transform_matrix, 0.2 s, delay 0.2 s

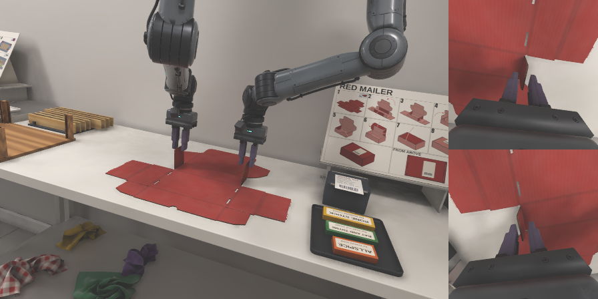R 181 -46 76, 0 0 -100, 72 69 0, 24. L 356 121 80, 1 0 -100, 72 69 1, 24. Base. Camera -565 465 398, 83 -47 -31, -46 -88 11
right matrix: -0.693 0.721 0.002 0.181 0.721 0.693 0.004 -0.046 0.001 0.004 -1.000 0.076; gripper: 0.024
left matrix: -0.690 0.724 0.006 0.356 0.724 0.690 0.002 0.121 -0.002 0.006 -1.000 0.080; gripper: 0.024
base: 0.000 0.000 0.000

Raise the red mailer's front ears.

right matrix: -0.792 0.610 -0.003 0.164 0.610 0.792 0.001 -0.077 0.003 -0.001 -1.000 0.121; gripper: 0.000
left matrix: -0.816 0.578 0.002 0.291 0.578 0.816 -0.002 0.142 -0.003 0.000 -1.000 0.122; gripper: 0.003
